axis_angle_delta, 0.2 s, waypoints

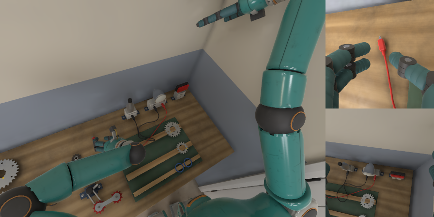R 647 -156 528, 60 29 -75, 36 -93 -8, 126, tips 0 -75 146, 12 74 147, -12 74 147. L 529 286 82, 59 47 -65, 25 -88 -40, 24, tips 0 21 145, 12 -20 147, -12 -20 146. Camera 258 215 771, 43 -31 -85, -35 -92 16

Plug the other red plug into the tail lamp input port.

right position: 0.0 0.0 0.0; rotation: 0.04 0.22 -0.97 0.6
left position: 0.6 1.1 -2.4; gripper: 2.4; thumb: 0.0 0.0 0.0; index: 0.0 0.0 0.0; middle: 0.0 0.0 0.0
